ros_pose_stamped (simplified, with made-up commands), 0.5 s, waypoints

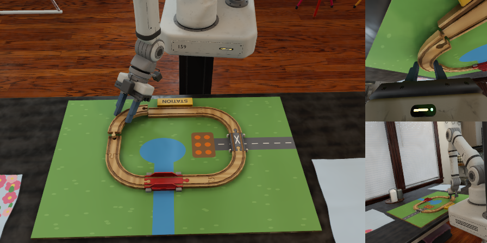R 471 -199 41, 53 -35 -77, 54 84 -1, 38. Camera 1204 45 828, -68 -6 -74, -8 100 0
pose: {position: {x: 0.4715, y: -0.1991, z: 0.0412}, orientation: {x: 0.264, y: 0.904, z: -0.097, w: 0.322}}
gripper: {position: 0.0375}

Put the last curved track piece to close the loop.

pose: {position: {x: 0.4714, y: -0.1971, z: 0.0352}, orientation: {x: 0.263, y: 0.904, z: -0.097, w: 0.322}}
gripper: {position: 0.0283}
